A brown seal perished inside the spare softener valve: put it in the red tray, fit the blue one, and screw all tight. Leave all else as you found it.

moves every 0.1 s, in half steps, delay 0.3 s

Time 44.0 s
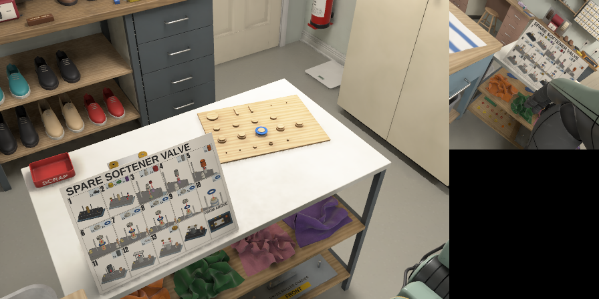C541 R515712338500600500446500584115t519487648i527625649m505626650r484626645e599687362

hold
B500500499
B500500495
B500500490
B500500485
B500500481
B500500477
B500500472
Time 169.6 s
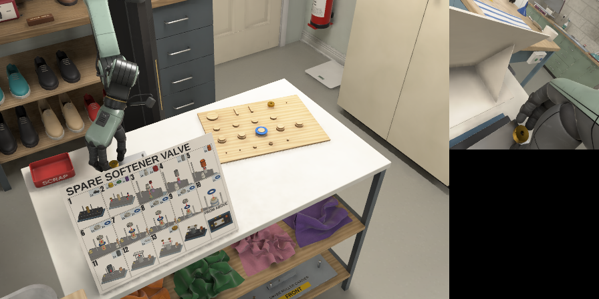C541 R417724489502600499439501421034t520530648i531583650m508583650r487549580e403706586

R499498502502504501500t500504500i500494499m500499499
R500500503502462501500t501503499i499497499m500496498
R499500502502430501500t501510497i499494498m500493497r500500497
R499498502500418500500t501517494i498491497m500490496r500500496
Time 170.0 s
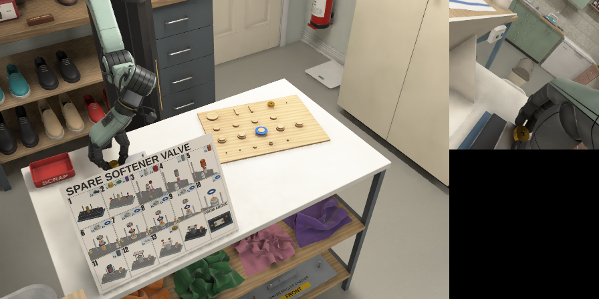C541 R417723488501600499411500455022t519535649i531576650m508577651r487549580e409698580

R499498502500416500500i499490497
R499498502500416500500t500518495i499489497m499491497r500500497
R500498500498418499500t500517495r500500497
R500498500498420499500i498490497r500500497
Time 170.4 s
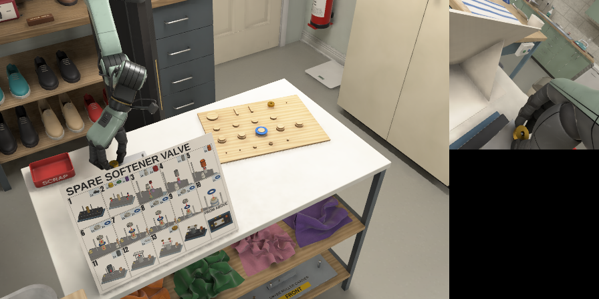C541 R417724489500600500438500422019t520537648i531575650m508575649r487549577e403705586

R499496502500420497500r500500497
R499498502500420497500r500501497
R499498502501420498500
R498496499501420498500r500501497
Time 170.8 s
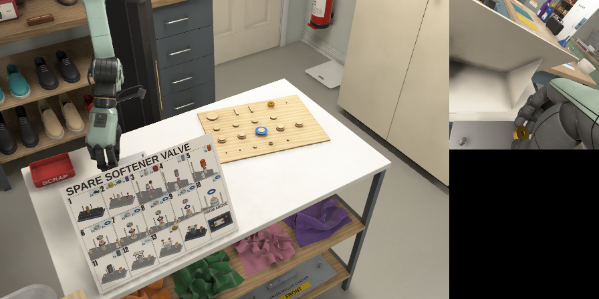C541 R417723489499600500496500400018t520537648i531574650m507575650r487549574e394710590

R498498499500420497500
R498498499500418497500
R498498499501418498500r499501498
R498496499501418498500
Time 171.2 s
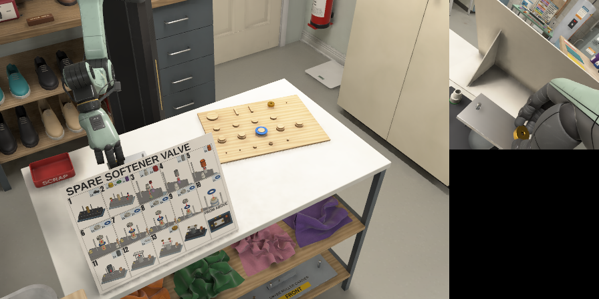C541 R417723489499600500554501416018t519537648i531574650m507575650r487550570e387708585

R498496499501420498500
R498496499501424498500
R500496500501430498500
R500496500500448500500
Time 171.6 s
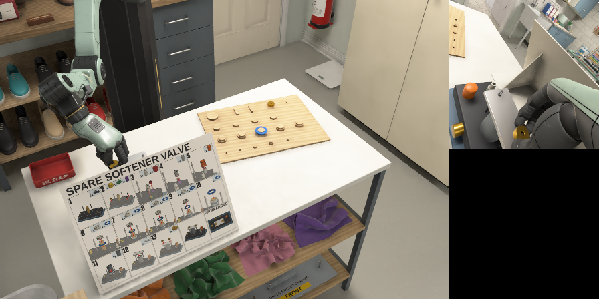C541 R417723489500600500593500464018t519537648i531574650m507575650r486551568e383699574

R500498500500468500500
R500498500500486500500
hold
Rt500515496i499492498m500493498r500501500
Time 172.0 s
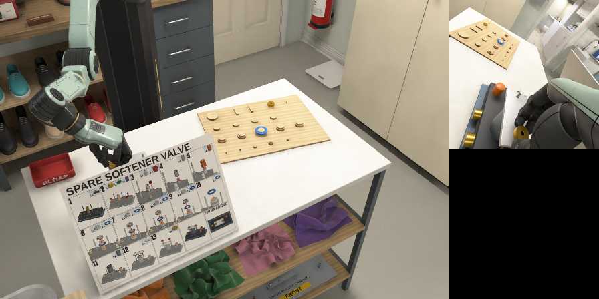C541 R417723488500600500599500514018t519537648i531574650m507575650r486551567e383685563

Rt500512497i499493498m501494498
R500498500
R500484500
R506470502
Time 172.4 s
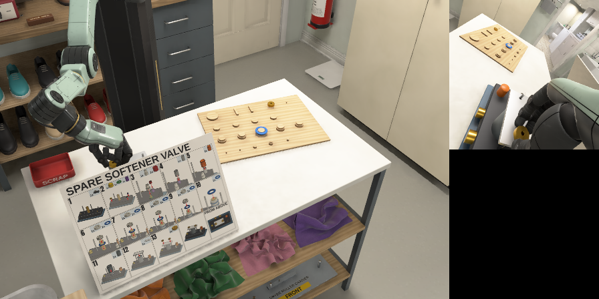C541 R417723488500600500598500520018t519537648i531574650m507575650r486551567e383683561

R529462515500504500500
R554466528500506500500
R574486542500508500500t501514496
R586502553500508500500t502516495i498492497m499492497
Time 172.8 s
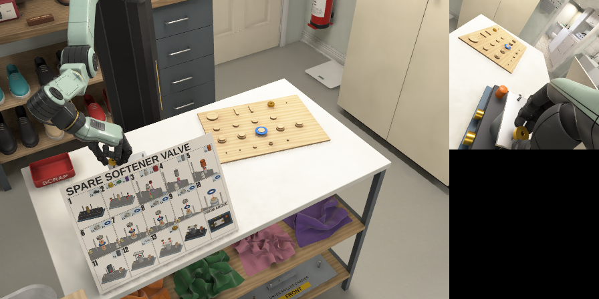C541 R417719488500600500598500520019t519536648i531574650m509575650r486552567e384683561

R581510565501508498500t502517495i498491497
R564514574501508498500t502518494m499491496
R523528577501508498500
R483542573501508498500
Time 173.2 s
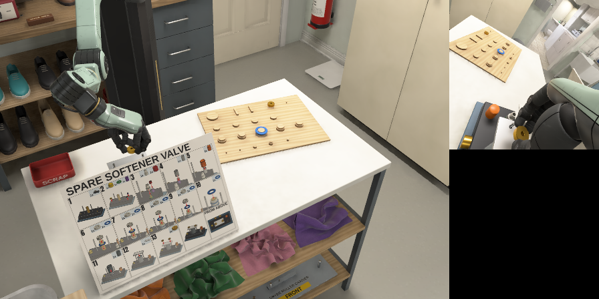C541 R432716497500600499599500515019t519537648i531573650m509575650r486552567e391690567

R454560558501508498500
R439572541503508500500
R433578529502508501500
R433578526502508501500
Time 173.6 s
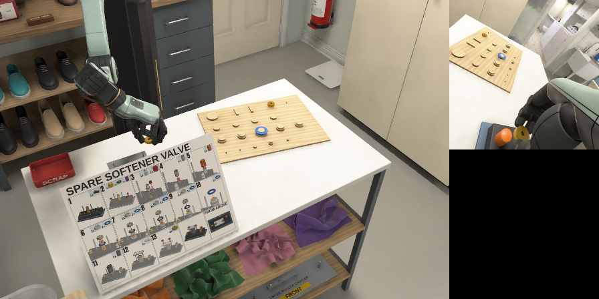C541 R439722514500600499600500508018t519537648i531574650m508575650r486552567e393704581

R434572524500508500500t501512497i499493498m500494498
R440566521500506500500
R453550514502504501500t501513497
R470532509502504501500
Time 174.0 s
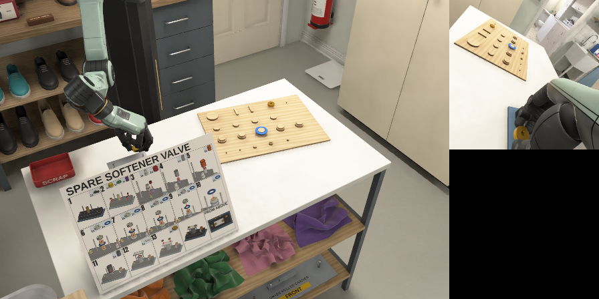C541 R425738521500600500600500501018t519537648i531574650m508575650r486552567e385714595

R486516504
Rt501512497
hold
hold
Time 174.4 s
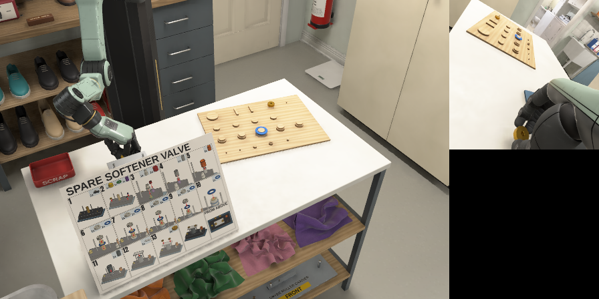C541 R414750525501600500600499497019t519537648i531574650m508575650r486552567e380719602

R500514500
R502530501
R502532501
R500524500t501510497i499495498m500495498
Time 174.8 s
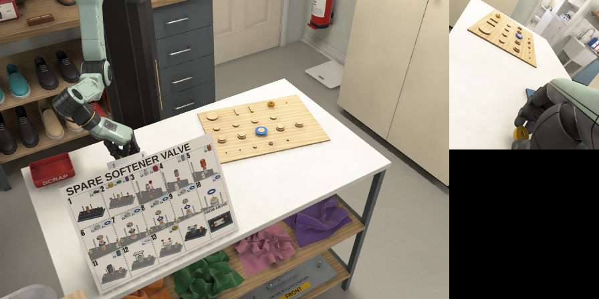C541 R414751525500600500600500497019t519537648i531574650m508575650r486552567e380719603

R500514500t500503499i500498499m500498499
R500506500t500499500i500501500m500501500
hold
Ri500501500m500501500
